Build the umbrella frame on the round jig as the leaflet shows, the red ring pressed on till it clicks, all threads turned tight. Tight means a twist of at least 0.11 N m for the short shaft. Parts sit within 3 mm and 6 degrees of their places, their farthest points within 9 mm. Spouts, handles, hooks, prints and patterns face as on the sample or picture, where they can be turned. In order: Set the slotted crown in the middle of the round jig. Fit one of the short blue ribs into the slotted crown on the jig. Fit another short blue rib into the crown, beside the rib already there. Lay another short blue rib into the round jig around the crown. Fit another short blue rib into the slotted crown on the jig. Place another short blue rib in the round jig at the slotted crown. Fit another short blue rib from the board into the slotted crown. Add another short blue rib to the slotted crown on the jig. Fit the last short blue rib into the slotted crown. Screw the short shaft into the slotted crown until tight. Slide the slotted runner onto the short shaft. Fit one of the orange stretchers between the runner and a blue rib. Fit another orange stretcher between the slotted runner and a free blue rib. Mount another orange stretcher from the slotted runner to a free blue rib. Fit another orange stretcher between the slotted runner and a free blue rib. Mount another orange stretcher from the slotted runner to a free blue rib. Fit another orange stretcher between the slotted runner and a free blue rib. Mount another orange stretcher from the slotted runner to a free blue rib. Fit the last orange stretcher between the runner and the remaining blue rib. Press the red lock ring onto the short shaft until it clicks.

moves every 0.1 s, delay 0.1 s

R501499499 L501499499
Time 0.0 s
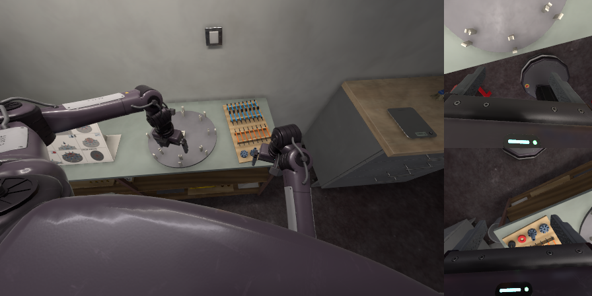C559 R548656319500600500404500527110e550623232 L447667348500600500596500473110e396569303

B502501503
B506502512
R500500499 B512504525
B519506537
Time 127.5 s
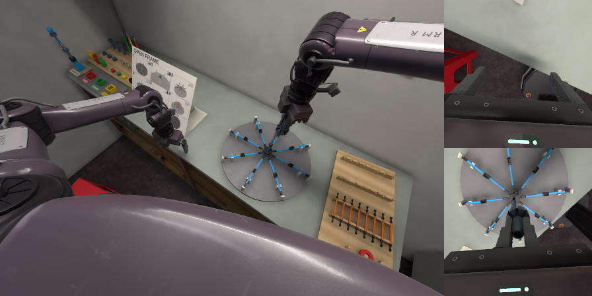C559 R554616341500600499513499401017e594523282 L447667348500600500596500473110e396569302

R500502500
R501500499
hold
hold
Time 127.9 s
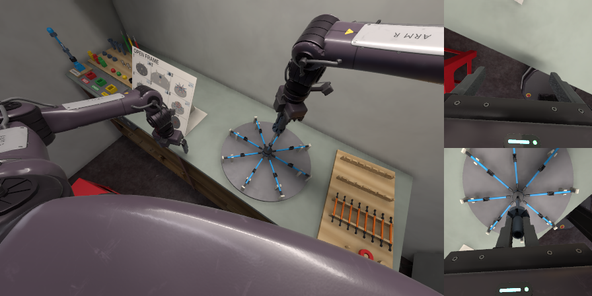C559 R553618344500600500515500401017e592524284 L447667348500600500596500473110e396569303

R501500498
R502502498499500501500
R502506498
R502509499
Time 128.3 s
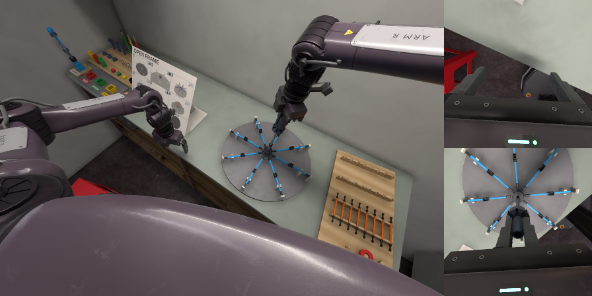C559 R553619343499600500515500401017e592525284 L447667348500600500596500473110e396569303

R501508499
R501506498
R501503498
hold
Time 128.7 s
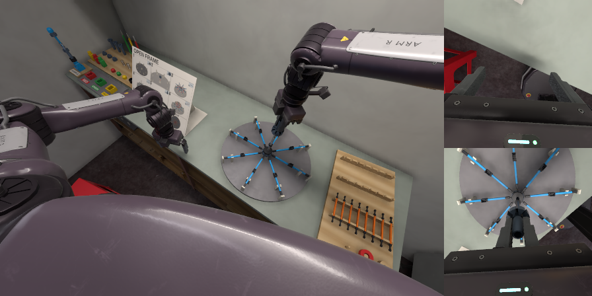C559 R553622343499600499515499401017e592527285 L447667348500600500596500473110e396569302

hold
R501501499
R500505499
R500514498
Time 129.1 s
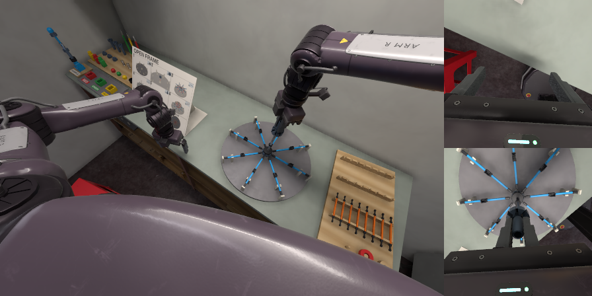C559 R553623344499600499515499401017e592527285 L447667348500600500596500473110e396569303

R501523498e496511505
R501530498e496515506
R500533499e494519508
R501531499
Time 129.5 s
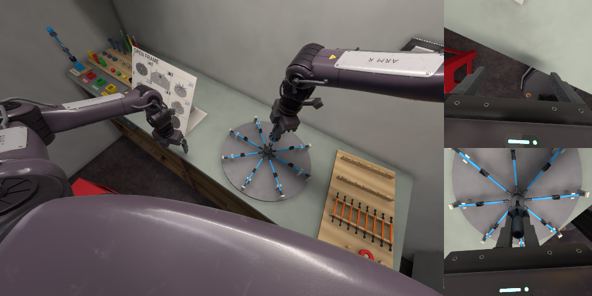C559 R553634343499600499515499401017e592531286 L447667348500600500596500473110e396569303

R501526498
R501517498
R500508498501500500520
hold
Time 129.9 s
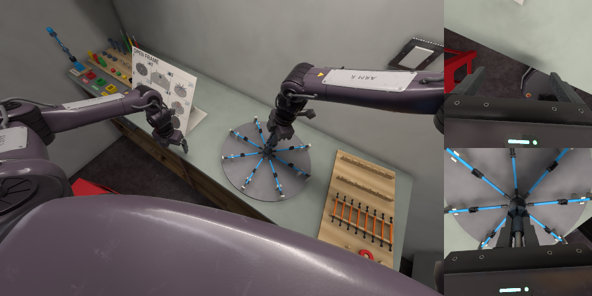C559 R553644343499600499515499401017e590538288 L447667348500600500596500473110e396568302

hold
R501499499
hold
hold
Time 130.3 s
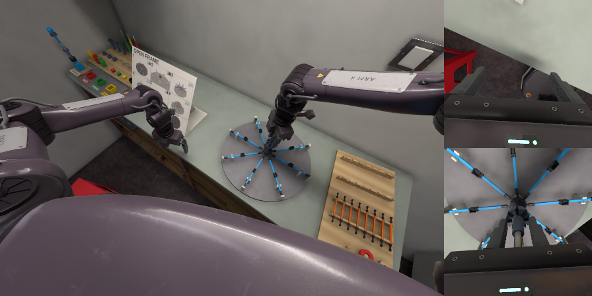C559 R553644344499600500515500401037e590539288 L447667348500600500596500473110e396568303

hold
R501495498
R501487498
R500470499
R501456499
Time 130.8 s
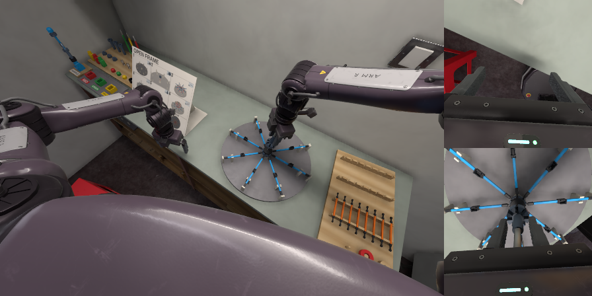C559 R553640343499600500515500401037e591537288 L447667348500600500596500473110e396568302

R503453496500499499500e501472492
R508459491500497498484
R518480482500493495500
R529503473501488492500
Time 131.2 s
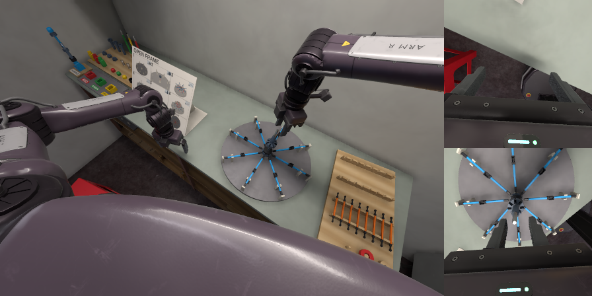C559 R556622341502600501518500402037e593526284 L447667348500600500596500473110e396568303

R539521464503484490500
R545529458504482489500
R547531455505481489500e536515474
R546531455506481489500e542530468
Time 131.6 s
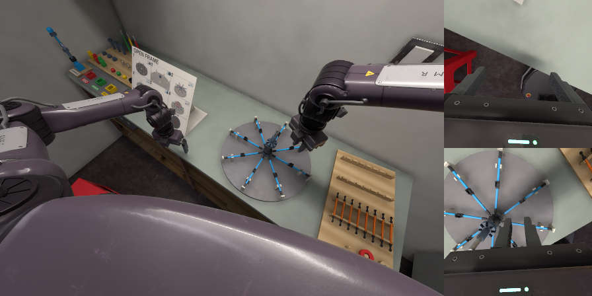C559 R573632325516598507542500409021e604524275 L447667348500600500596500473110e396568303

R546532455507481490500e544537458
R545531457508482490500e544544444
R543528460508483491500e538539434
R541526463508484492500
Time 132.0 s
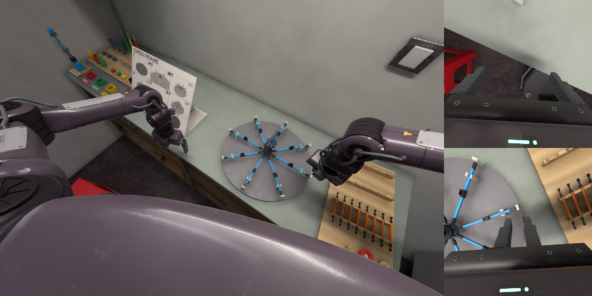C559 R592646306526594523566500425021e623540256 L447666348500600500596500473110e395568303

R535523468507485493500
R528520472507487494500
R525519475507488495500
R523521478506489496500
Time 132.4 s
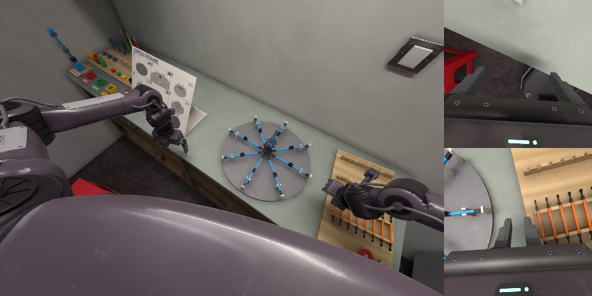C559 R606656293529588539580500440021e631549223 L447666348500600500596500473110e395568303

R521527481506490496500
R517526486505492497500
R509516493503495498500
R502506499
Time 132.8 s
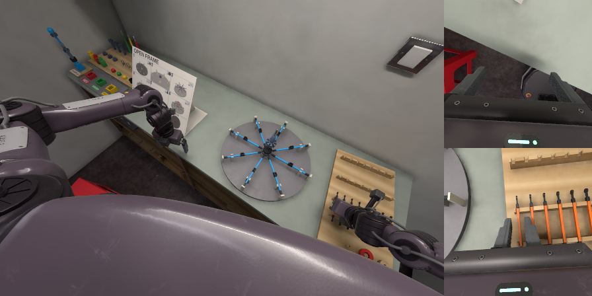C559 R614666286528583548587500451021e629552208 L447666349500600500596500473110e395569304

Re500501502
hold
hold
hold
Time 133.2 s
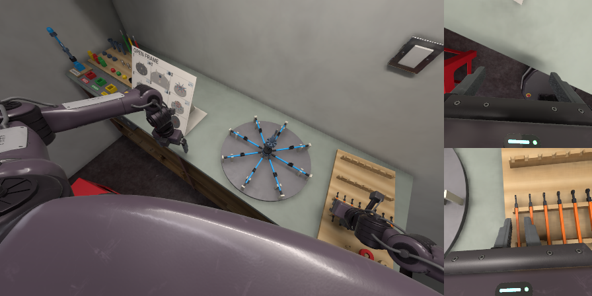C559 R614667286527583549587500451021e630553208 L447666348500600500596500473110e395568303

hold
hold
R499500501
hold
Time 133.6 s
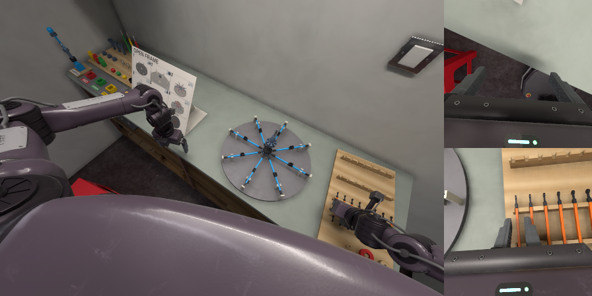C559 R614667286527583549587500451021e629553208 L447666349500600500596500473110e395568303

hold
hold
R500502499
R500506499
R500512499501500500500
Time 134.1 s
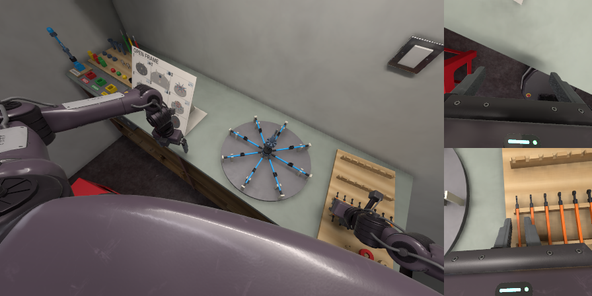C559 R614667286527583549587500451021e630553209 L447666349500600500596500473110e395568303

R499516499e501507516
R499512500
R499506498500500500480
hold
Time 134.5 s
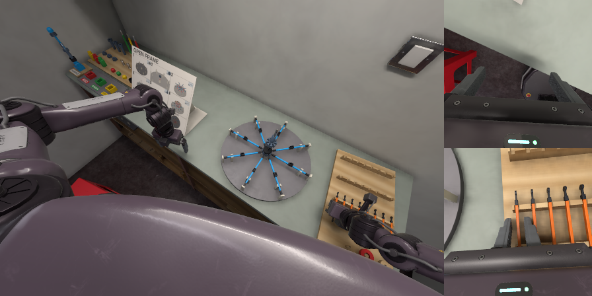C559 R614673286527583549587500451021e630555215 L447666348500600500596500473110e395568303

hold
hold
hold
hold
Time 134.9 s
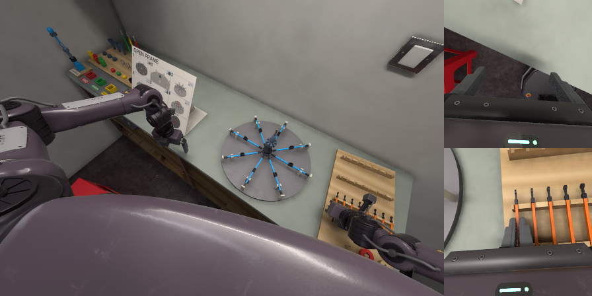C559 R614673286527582550587500451004e630555215 L447666349500600500596500473110e395568303

R499498500
R499492500
R499485500500499500500
R494478504499496501500
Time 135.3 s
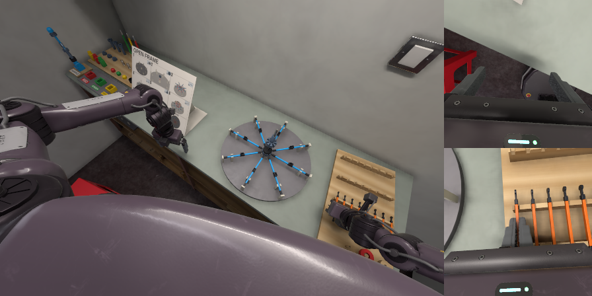C559 R614671286527582550587500452004e630555214 L447666348500600500596500473110e395568303

R487475509497493502500
R476474520495487502500
R465475530493482503500e502501516
R457474536491479503500e504504533
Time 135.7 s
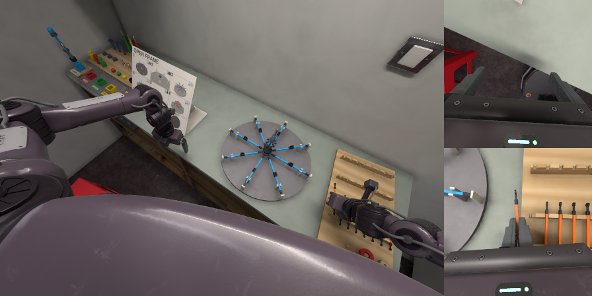C559 R606661293518586549594500466004e630552208 L447666349500600500596500473110e395568304

R453473536490477502500
R451471535489476501500
R451470535490476500500
R449470532490477499500
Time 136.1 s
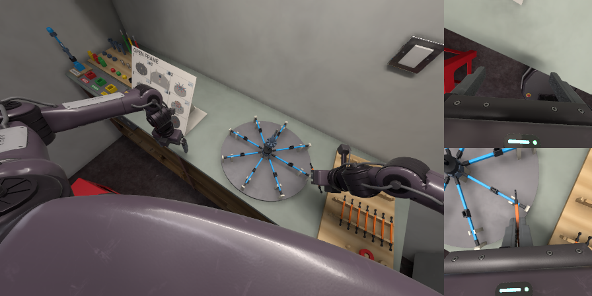C559 R586648310499592538600501500004e631553226 L447666348500600500596500473110e395568303

R447471529490477498500e480486573
R444472526490477497500
R442476524490477496500e462482570 Le502502501
R442482523491476496500e453483566
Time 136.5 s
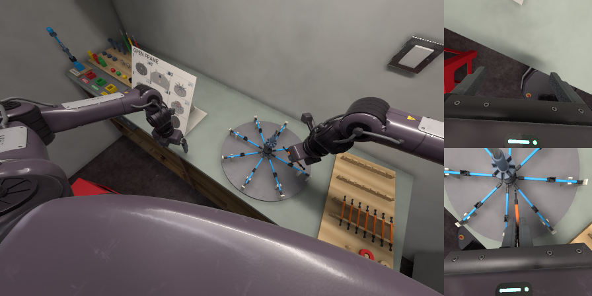C559 R562636322492597522594500535004e623548256 L447666348500600500596500473110e395568303

R444490525492476495500e446488560
R453502533492477495500e439495554
R466514542493477495500
R482526544495481495500
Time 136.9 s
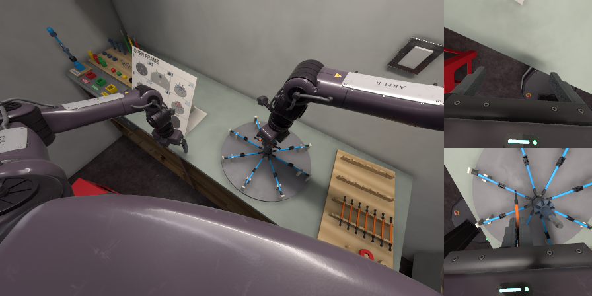C559 R541635336494600506576501565004e601543283 L447667348500600500596500473110e396569303

R497535542497485495500e443513526
R504537533498489497500
R505533520500494498500
R504525508501497499500
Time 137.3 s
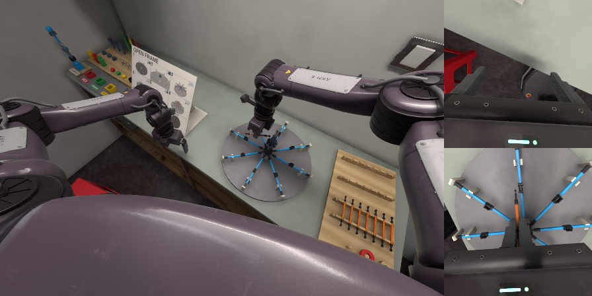C560 R538649353500600499561501579004e576548294 L447666348500600500596500473110e396569302

R503514502
R502505499
hold
hold
